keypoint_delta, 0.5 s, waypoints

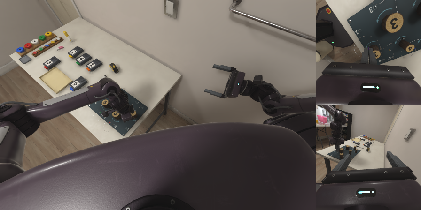R 248 441 343, -92 7 39, 34 -37 86, 110. L -173 674 240, 0 100 1, -34 -1 94, 2. Base. Camera 762, 0 90 43, 100 0 0

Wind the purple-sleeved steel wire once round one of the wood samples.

R501500501499501500499500499 L561507533496500490504500505 B500500500
